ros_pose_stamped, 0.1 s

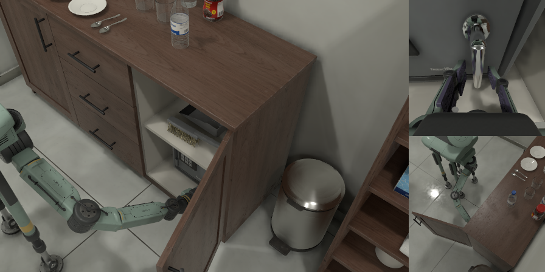R 760 -467 176, 90 -5 -42, -6 -100 0, 43. Camera -72 -1126 1749, 51 42 -75, 66 -75 2
pose: {position: {x: 0.7600, y: -0.4666, z: 0.1763}, orientation: {x: 0.843, y: -0.025, z: 0.537, w: 0.015}}
gripper: {position: 0.0430}

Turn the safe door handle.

pose: {position: {x: 0.7602, y: -0.4665, z: 0.1763}, orientation: {x: 0.843, y: -0.025, z: 0.537, w: 0.016}}
gripper: {position: 0.0030}
